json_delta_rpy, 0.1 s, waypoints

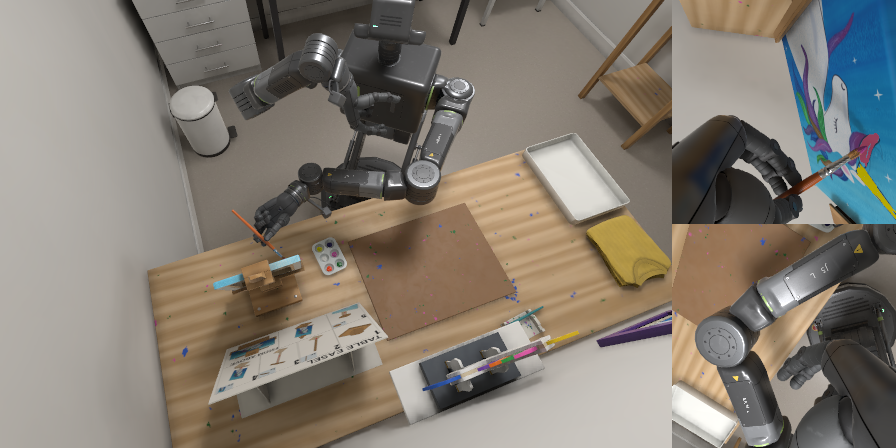R 337 73 460, -45 84 -30, 27 -19 -94, 72, tips 15 3 124, 24 90 126, 6 90 125, -10 41 66, -21 40 59. L 676 -127 284, 88 10 47, -41 66 62, 4, tips 15 -36 124, 24 -55 125, 6 -55 125, -10 -43 56, -22 -42 51. Base. Camera 955 176 1145, -40 -16 -90, -35 94 -1

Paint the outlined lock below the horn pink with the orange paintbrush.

{"right": {"position": {"x": 0.1, "y": -0.2, "z": -0.1}, "grip": 0.76, "thumb": {"thumb_x": 0.1, "thumb_y": -0.5, "thumb_z": 0.0}, "index": {"index_x": 0.0, "index_y": -0.1, "index_z": 0.0}, "middle": {"middle_x": 0.0, "middle_y": 0.2, "middle_z": 0.0}, "little": {"little_x": 0.3, "little_y": 0.0, "little_z": 0.1}}, "left": {"position": {"x": 8.4, "y": 2.5, "z": 2.3}, "rotation": {"roll": 0.0, "pitch": 0.4, "yaw": -0.5}, "grip": 0.00, "thumb": {"thumb_x": 0.4, "thumb_y": -8.5, "thumb_z": -2.4}, "index": {"index_x": -0.3, "index_y": 2.8, "index_z": -0.9}, "middle": {"middle_x": 0.2, "middle_y": 4.1, "middle_z": -1.3}, "ring": {"ring_x": -0.1, "ring_y": -0.2, "ring_z": 0.0}, "little": {"little_x": 0.3, "little_y": 0.0, "little_z": -0.1}}, "base": {"forward": 0.1, "left": 0.7, "turn_left": 0.0}}
